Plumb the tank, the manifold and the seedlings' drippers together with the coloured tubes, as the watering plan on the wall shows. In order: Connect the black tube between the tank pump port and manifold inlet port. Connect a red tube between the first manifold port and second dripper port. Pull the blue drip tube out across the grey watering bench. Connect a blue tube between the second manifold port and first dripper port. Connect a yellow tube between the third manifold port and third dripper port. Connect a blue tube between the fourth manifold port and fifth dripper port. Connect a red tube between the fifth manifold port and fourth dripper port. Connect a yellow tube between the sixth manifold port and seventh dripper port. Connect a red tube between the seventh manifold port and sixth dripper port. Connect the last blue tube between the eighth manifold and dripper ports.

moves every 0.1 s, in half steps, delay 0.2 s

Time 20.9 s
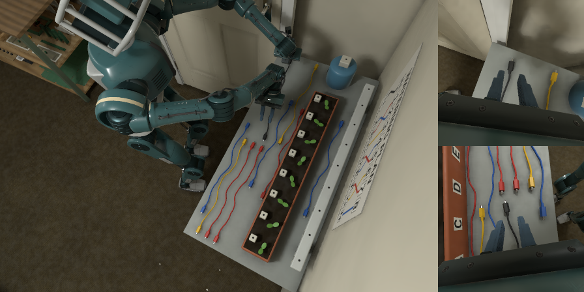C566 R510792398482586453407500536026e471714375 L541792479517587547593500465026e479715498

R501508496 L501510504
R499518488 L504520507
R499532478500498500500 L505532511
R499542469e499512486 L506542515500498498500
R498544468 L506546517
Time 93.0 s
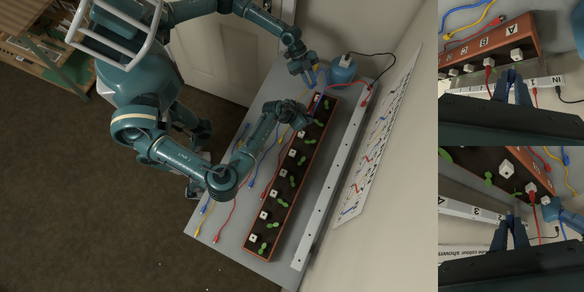C566 R552758380565573521459510591015e474701307 L557770421539571442589486542014e476718497

R600504495514508482500 L521502489477488497500e495528495
R600500497514508482500 L521500491477488497500
R596500497514508484500 L519504489480488499500
R588502496514508484500 L519502489481488496500
R566502495510506487500 L513502492486492498500
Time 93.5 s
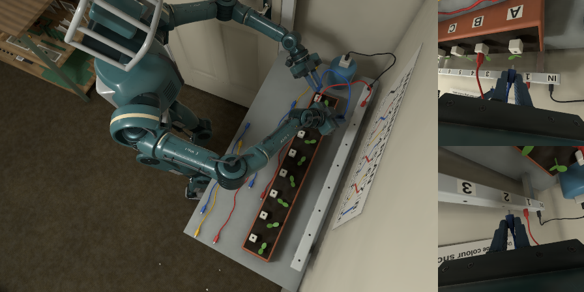C566 R580758377578558524468504595015e479709317 L563770418547557433584495555014e475726495

R544500496505504491500 L508500497490496499500
R522498499 L504498497
R506500501
hold
hold
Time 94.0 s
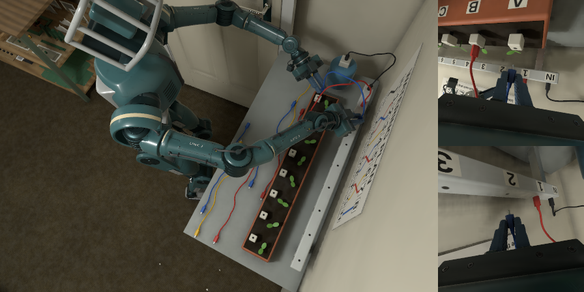C566 R593758376583550525471500596015e483714328 L566770417551550430581500559014e474730493

R498508502 L496508503
R496516503 L494516503
R494526503502500500500 L494526503
R496530503 L495532505
R498532502 L496532503
R498530502 L498530500
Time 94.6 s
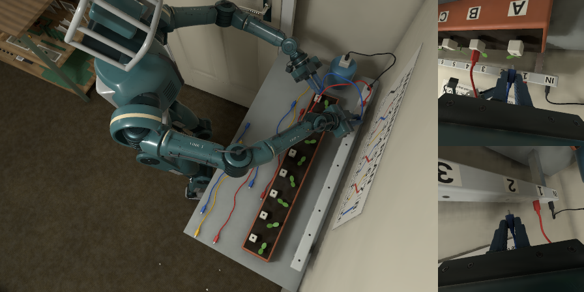C566 R592762377583550525471500596015e483716328 L565774417551550430581500559014e473732493

R498528502 L500530498
R500532500e504510512 L500532500
R500534500 L500534500
R500534500 L500534500
hold
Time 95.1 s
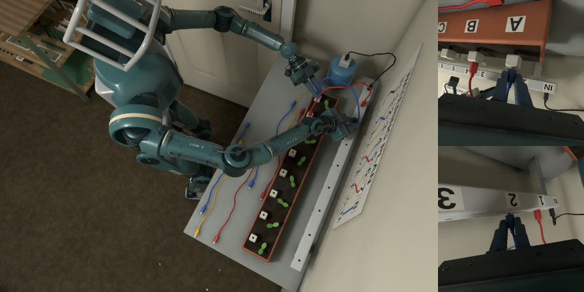C566 R592768377584548525471500596015e483720330 L564779417552549430581499559014e472737491

hold
R500522500 L500522500
R500514500 L500514500
R500508500 L500506500
R500500500 L500500500
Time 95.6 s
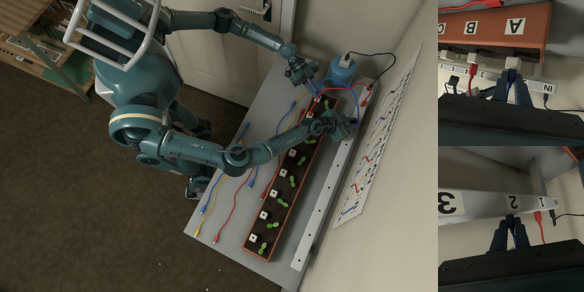C566 R592768377584548525471500596015e483721330 L564780417552548430580499559014e472738491

hold
L500498502
hold
hold
R500498498500500500516 L500498502500498500516
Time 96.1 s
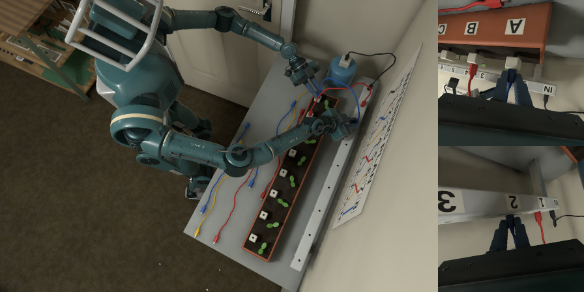C566 R592768377583550525471500596015e483720330 L564780417551550430581500559014e472737491

hold
L498500500500500500500
hold
R494496499 L496496503
R484488498498500502500 L491488511e499484520
R461480497497498504500 L486478516506502499500
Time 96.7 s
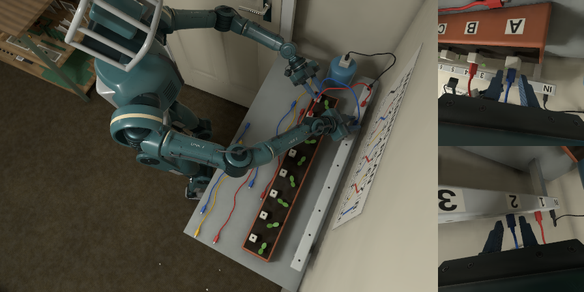C566 R592768377583550525471500596031e483719330 L564780418552550430580500560030e472737492

R435474497493496507500 L481472521512506500500
R415476499489494512500 L478476517516510502500
R404482505486492516500e478460444 L481484511521512503500
R398488510484490518500e482454456 L482488504523514503500
R396490510485490520500 L482488504525514503500
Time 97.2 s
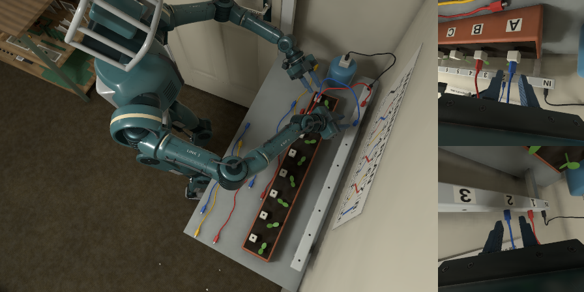C566 R575762377578557524468504595031e477712314 L559774422548557433583495555030e472727499

R394490508485490520500 L483490506527514502500
R394490508483490520500 L485488506527512502500
R396492510483490520500 L485490506525512503500
R403496511483490522500e493468491 L485492510525514503500
R421506511481488523496e503466508 L485500520527514504496
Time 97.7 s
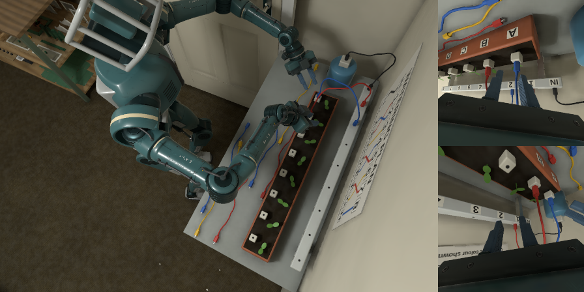C566 R550759380566572522459510591031e473705307 L555771423539572442589486543030e474720499

R445516513477486521500e513478520 L486508530529512504500
R466528517475484522500e520488532 L489518542531512506500
R480534517475484524500 L492522549531512508500
R488538516475482524500 L491526554533512508500
R488538518475482522500 L491526556533512506500
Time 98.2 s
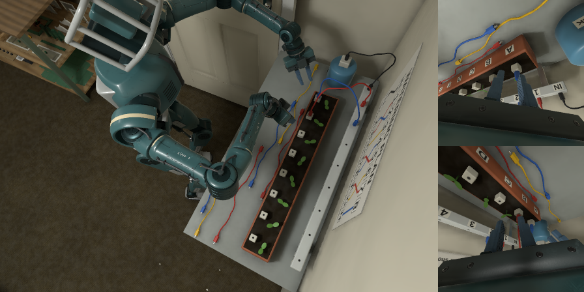C566 R531761383549586513446518582027e475699309 L551772430530586459594479527026e476713498

R488538518475482522500 L489526556533512506500e507486491
R490536515475482522500 L492526558533512508500e505486489
R490536515476484519500 L491524556531510508500e505490489
R488536516476484519500 L491526554531510508500e503492490
R488534516475482522500 L492522558533512506500
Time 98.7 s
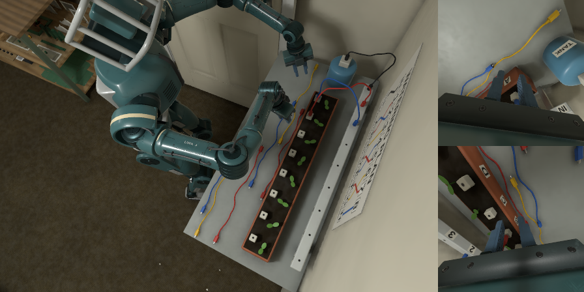C566 R528772388528596498429522567027e482699324 L549779446521597485598480509026e477710496

R490534515475482522500 L491522556533512506500
R490534515475482522500 L493522555533512508500
R490534513474482520500 L493522555533512508500
R490534513474482520500 L491522556533510506500
R490532515476484519500 L491522556533510506500
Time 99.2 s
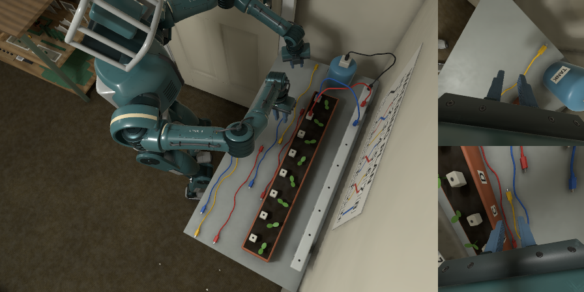C566 R525781392510597478415519548027e487704342 L547786461515598513599486492026e479709493

R492532515476484519500 L493520555531512508500
R494530513476484519500 L493516553531510508500
R494524513480486517500 L494514543525508505500e504500487
R495516509487490510500 L496510529519506504500e503502490
R497510504493494505500 L498504516510504501500e501500496
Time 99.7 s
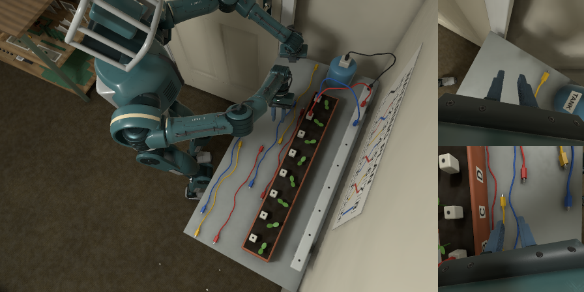C566 R523791396495589455405509529027e485715366 L545792478512589543598498478026e480711489

Le500500500
L500500502500500500500
hold
hold
B501502497
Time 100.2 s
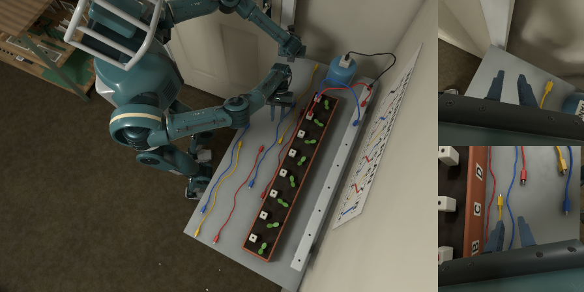C566 R522793397494586450403507524027e484717370 L544793481512587548597500475026e480711488

B504508488
B507516476
B510523465
B513527457
B514529454
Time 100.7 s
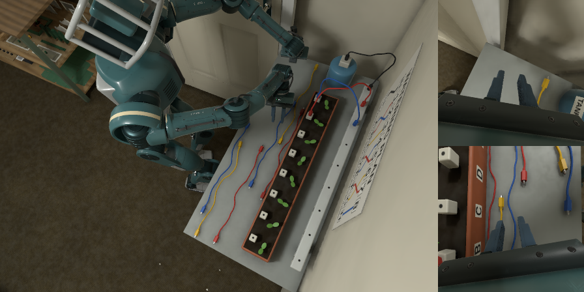C566 R523793396492586450404507528027e484716370 L548793479514587548596500472026e484711489

B514529454
B512526458
B510521466
B507514477
B503507490
